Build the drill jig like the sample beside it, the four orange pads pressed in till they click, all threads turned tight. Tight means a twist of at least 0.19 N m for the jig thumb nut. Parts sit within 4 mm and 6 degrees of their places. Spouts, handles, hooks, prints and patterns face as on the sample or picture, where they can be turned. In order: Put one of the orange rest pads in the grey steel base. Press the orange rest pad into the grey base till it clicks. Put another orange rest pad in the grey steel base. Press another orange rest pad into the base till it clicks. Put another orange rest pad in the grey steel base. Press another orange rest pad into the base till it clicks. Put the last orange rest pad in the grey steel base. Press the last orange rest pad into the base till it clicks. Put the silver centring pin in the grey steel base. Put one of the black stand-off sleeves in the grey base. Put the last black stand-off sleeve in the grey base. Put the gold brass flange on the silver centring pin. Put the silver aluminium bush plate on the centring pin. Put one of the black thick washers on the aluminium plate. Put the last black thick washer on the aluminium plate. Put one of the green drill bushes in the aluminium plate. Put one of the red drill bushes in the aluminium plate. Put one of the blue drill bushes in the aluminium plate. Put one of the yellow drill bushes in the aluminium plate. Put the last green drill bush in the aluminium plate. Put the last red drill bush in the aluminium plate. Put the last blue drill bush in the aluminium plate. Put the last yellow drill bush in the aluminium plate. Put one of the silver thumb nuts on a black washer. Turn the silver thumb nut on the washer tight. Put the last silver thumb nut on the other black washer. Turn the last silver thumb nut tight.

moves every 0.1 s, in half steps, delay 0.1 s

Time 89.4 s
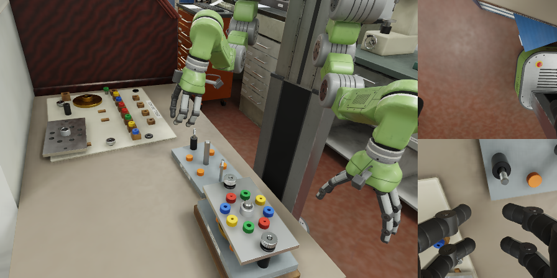C532 R483601438476597492532500405028t519478647i518522647m482521646r482480646e520575508 L584614366500600500436500577126t518574647i518426647m482426647r482574647e592574439

R396498547
R396504547m500501500r500499500
R396508547
R398508546
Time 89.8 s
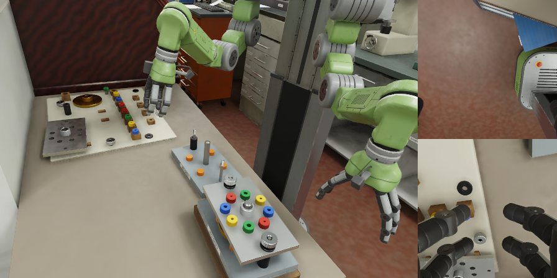C532 R460600448477597492532499405030t519477647i518523647m482523647r482477647e513575510 L584614366500600500436500577126t518574647i518426647m482426647r482574647e592574439

R398510546
R398510546
R398510546
R398508546
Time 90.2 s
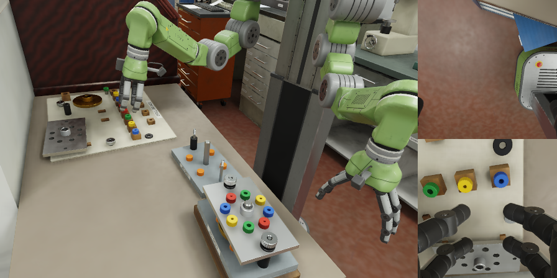C532 R441602456477597492532499405030t519477647i518523647m482523647r482477647e503575510 L584614366500600500436500577126t518574647i518426647m482426647r482574647e592574439

R398508546
R398508546
R397508545
R397508545
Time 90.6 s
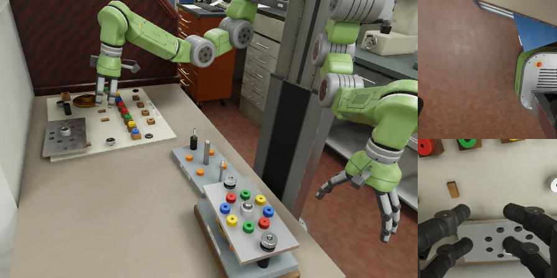C532 R417604466477597492532499405030t519477647i518523647m482523647r482477647e491572511 L584614366500600500436500577126t518574647i518426647m482426647r482574647e592574439

R398508546
R398510546500500504500
R398512546
R402512543
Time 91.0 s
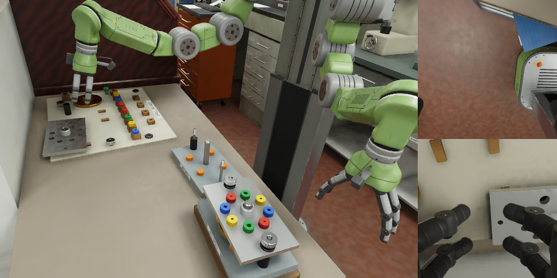C532 R395606475477597492532500405030t519477647i518523647m482523647r482477647e477566512 L584614366500600500436500577126t518574647i518426647m482426647r482574647e592574439

R412514538
R430516530
R458518518
R482516508
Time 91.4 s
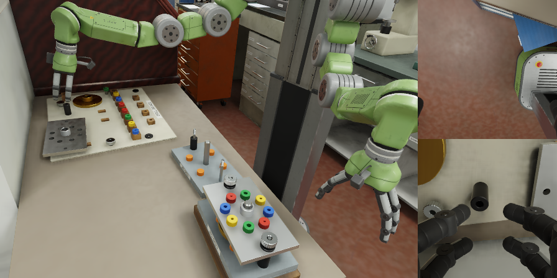C532 R377610483476597492532500405030t519477647i518523647m482523647r482477647e464557514 L584614366500600500436500577126t518574647i518426647m482426647r482574647e592574439

R497510501
R503502499
hold
hold
